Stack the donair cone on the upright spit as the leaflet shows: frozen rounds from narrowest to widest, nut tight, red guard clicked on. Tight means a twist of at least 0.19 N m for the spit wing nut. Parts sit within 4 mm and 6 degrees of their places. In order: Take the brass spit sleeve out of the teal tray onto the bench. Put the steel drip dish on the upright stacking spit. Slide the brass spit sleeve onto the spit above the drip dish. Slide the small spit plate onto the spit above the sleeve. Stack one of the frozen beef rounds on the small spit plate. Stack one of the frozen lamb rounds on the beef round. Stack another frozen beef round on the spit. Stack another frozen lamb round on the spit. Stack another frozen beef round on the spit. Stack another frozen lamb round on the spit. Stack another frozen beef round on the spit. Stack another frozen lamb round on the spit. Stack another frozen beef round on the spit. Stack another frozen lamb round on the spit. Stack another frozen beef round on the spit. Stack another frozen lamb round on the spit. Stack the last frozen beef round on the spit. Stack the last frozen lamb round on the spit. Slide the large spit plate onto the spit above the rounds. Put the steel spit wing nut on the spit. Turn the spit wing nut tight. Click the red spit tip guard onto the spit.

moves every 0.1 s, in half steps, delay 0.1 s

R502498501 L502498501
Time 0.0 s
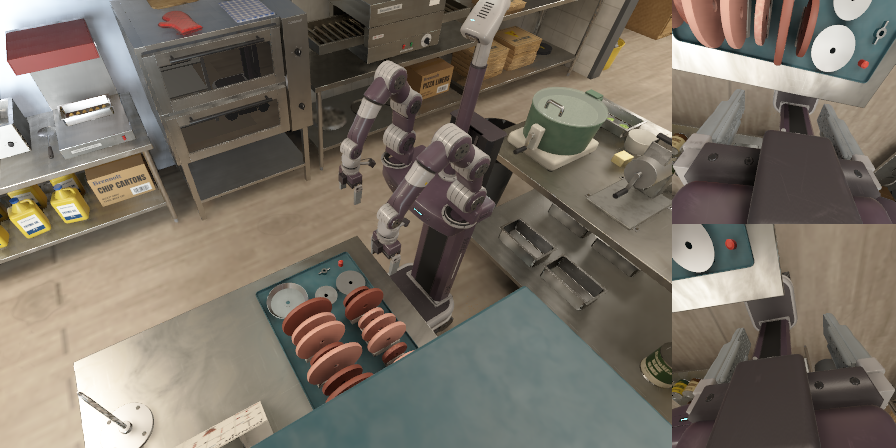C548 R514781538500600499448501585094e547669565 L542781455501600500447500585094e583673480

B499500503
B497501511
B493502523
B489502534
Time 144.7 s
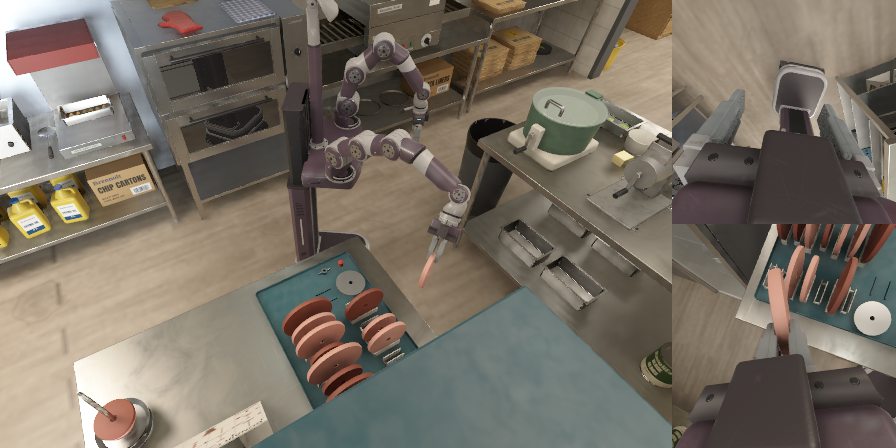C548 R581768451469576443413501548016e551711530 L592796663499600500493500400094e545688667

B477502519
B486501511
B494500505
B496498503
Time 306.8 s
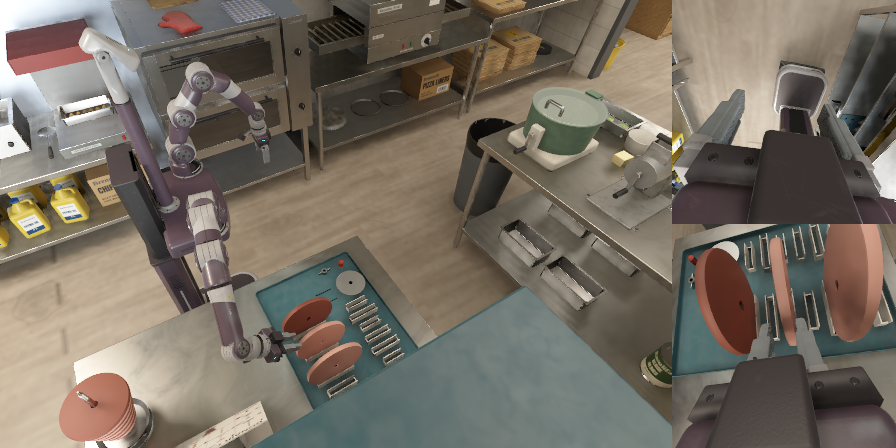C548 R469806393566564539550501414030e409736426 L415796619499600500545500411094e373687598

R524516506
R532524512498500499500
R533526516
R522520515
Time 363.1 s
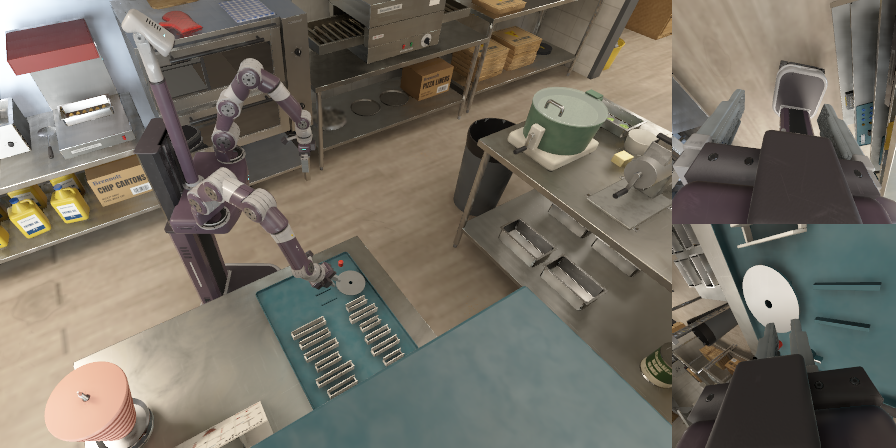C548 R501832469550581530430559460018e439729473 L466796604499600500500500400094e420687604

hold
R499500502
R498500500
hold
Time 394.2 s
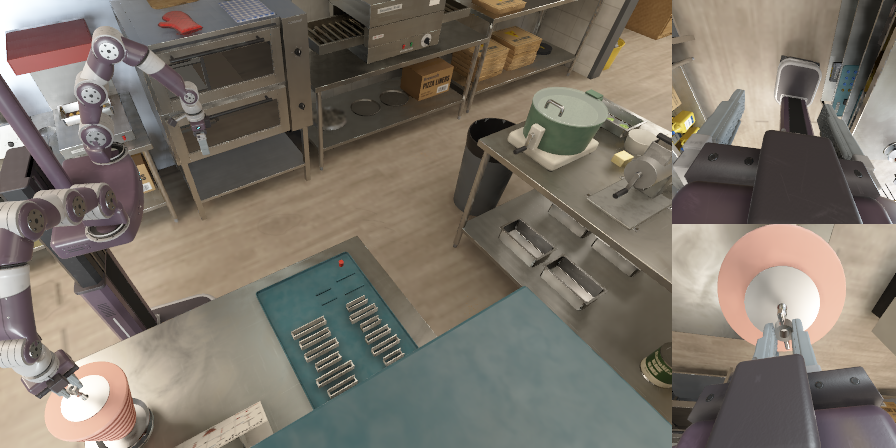C548 R333760339500600501436500423021e328660393 L369748573499600500534500406094e325639558

hold
hold
hold
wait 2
R502510501
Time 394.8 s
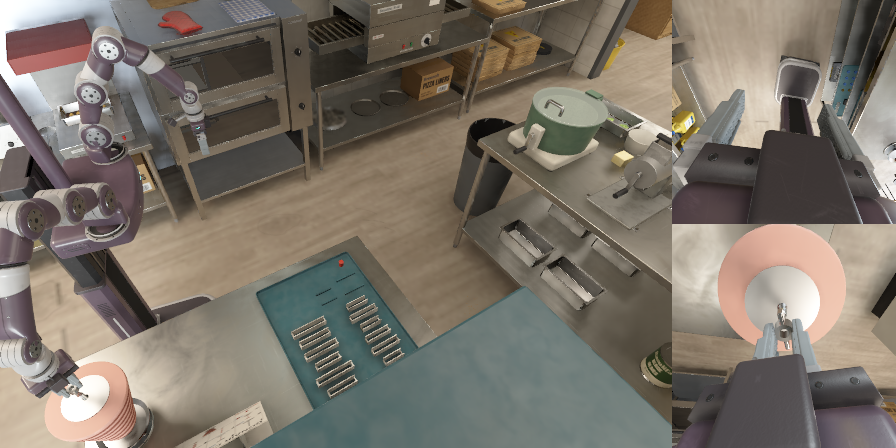C548 R333760339500600501436500423021e328660393 L368748573499600500534500406094e325639558

R506524500498500500500
R506530500
R502530501
R500530502
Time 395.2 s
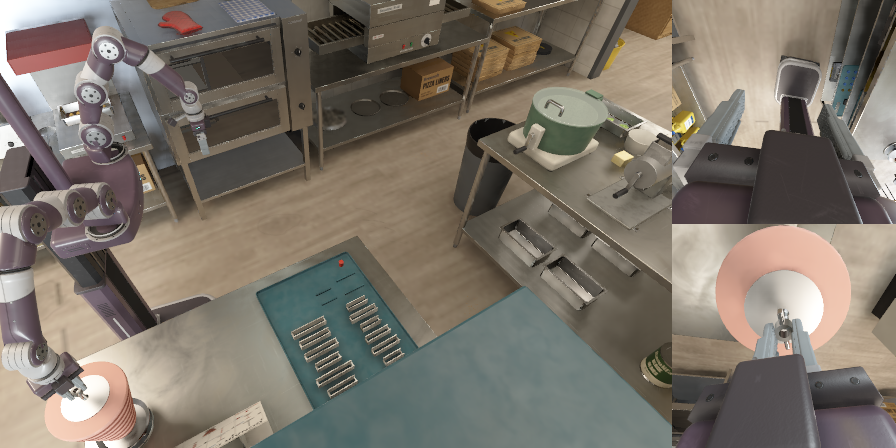C548 R334764339499600500436500423021e329662391 L368748573499600500534500406094e325639558

R501530504
R501526504
R503518503
R503508503
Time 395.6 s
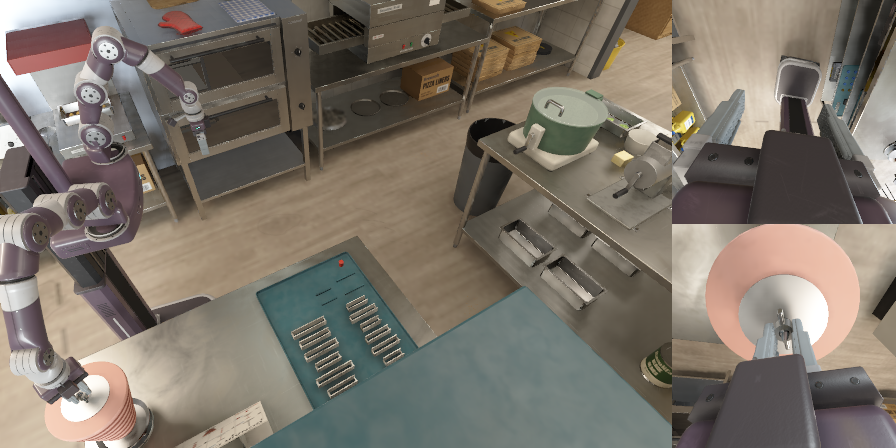C548 R334771339499600500436500423022e329666388 L368747573499600500534500406094e325638558

R503508503500508500500
R503508503500546500500
R503508503500586500500
R503508503499604502500
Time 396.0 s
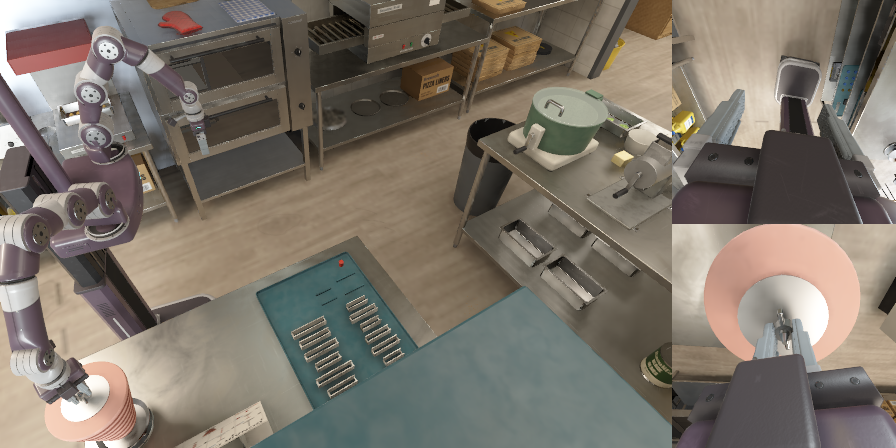C548 R334771339499600500420499441021e329666388 L368748573499600500534500406094e325639558

R503508503499600502500
R503508503500564500500
R501508504500524500500
hold
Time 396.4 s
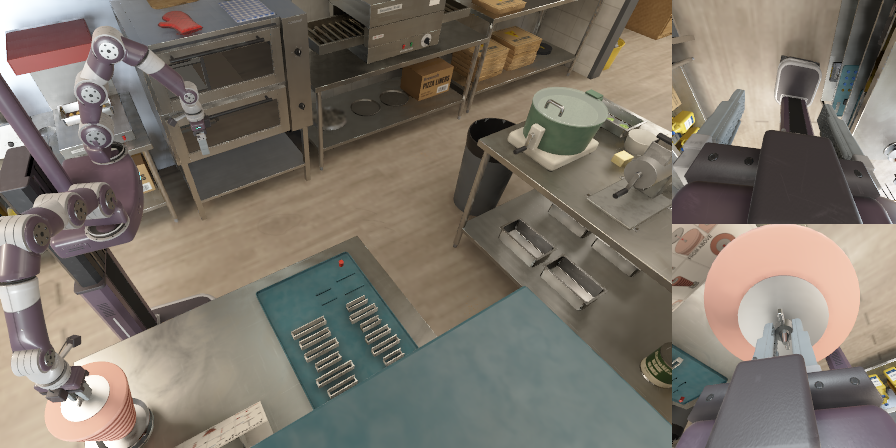C548 R334771339499600500400499493021e329667388 L368748573499600500534500406094e325639558

hold
R501508504500500500530
hold
hold
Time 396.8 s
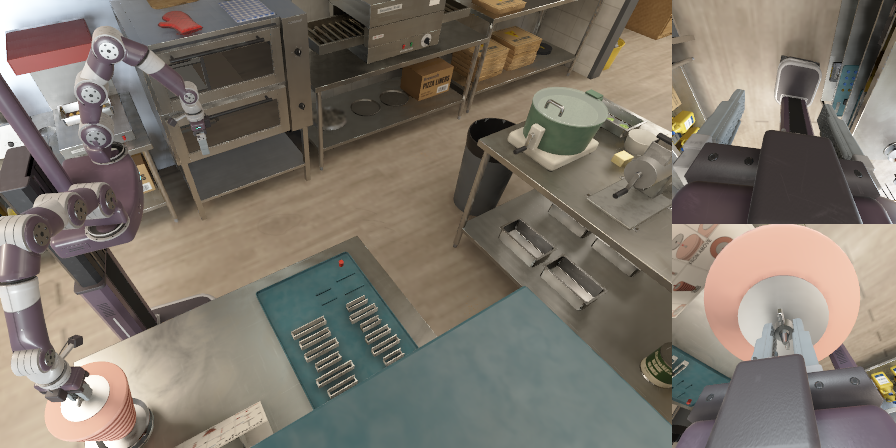C548 R334772339499600501400499495051e329667388 L368748573499600500534500406094e325639558

R500498500
R500494506
R503492526500496500500
R507490544500492500500
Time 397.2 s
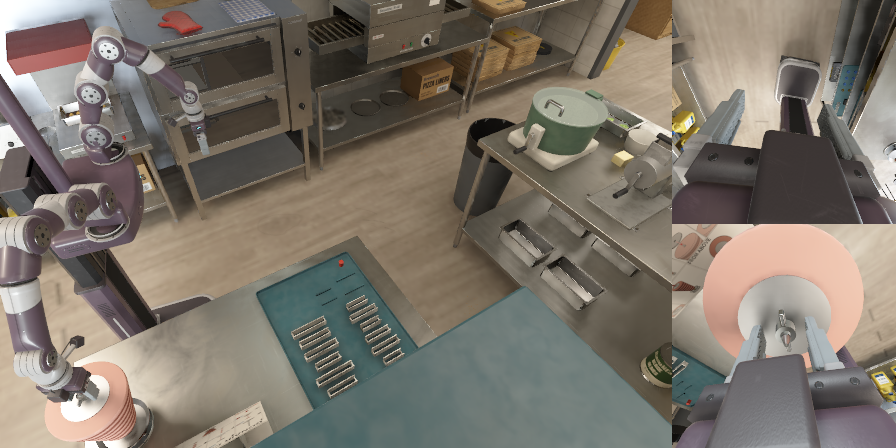C548 R335772341499600501400499493051e330665389 L368747573499600500534500406094e325639558

R513492542500490500500
R519496532500488500500
R533498523500488500500
R545500513502490500500
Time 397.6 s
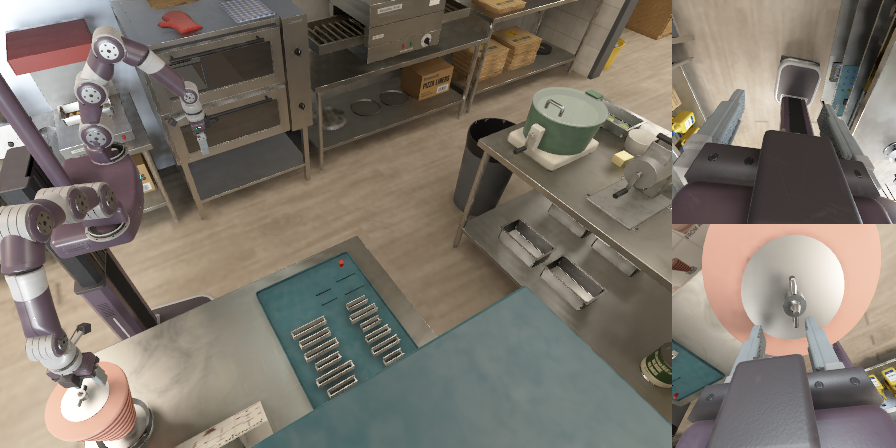C548 R338771348498600500401498486051e331662392 L368748573499600500534500406094e325639558

R540500502502490500500
R530500488500488500500
R524500457500488498500
R517500431500490498500
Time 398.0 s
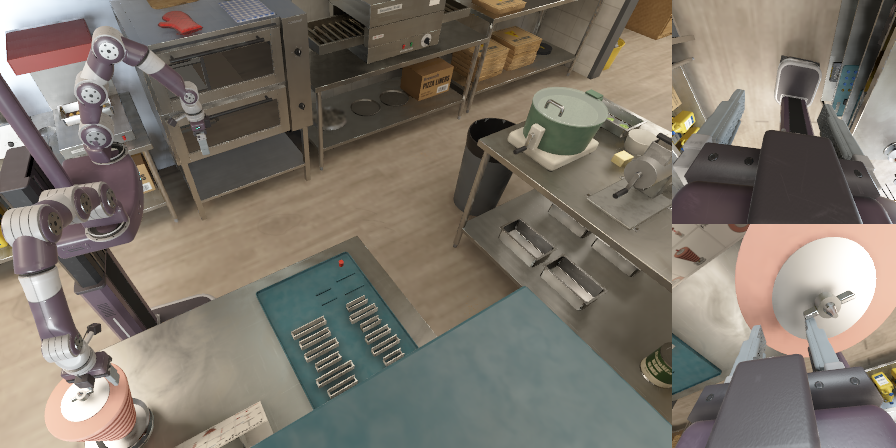C548 R346771346498600501402498478052e336663392 L368748573499600500534500406094e325638558

R503500439500490498500
R486500462500490500500
R468500481498490500500
R454498491498488499500
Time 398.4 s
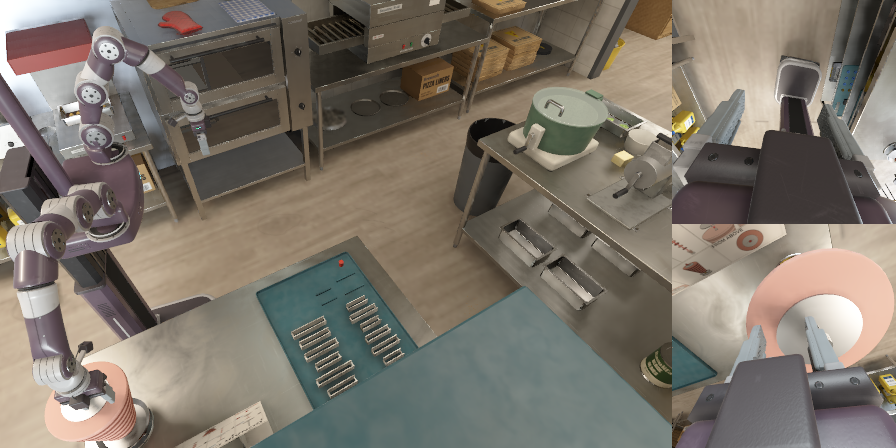C548 R345772334499600501405499470051e335671387 L369748573499600500534500406094e325638558

R453498504500488500500
R461498516500490500500
R462498547500490500500
R465496573500488500500
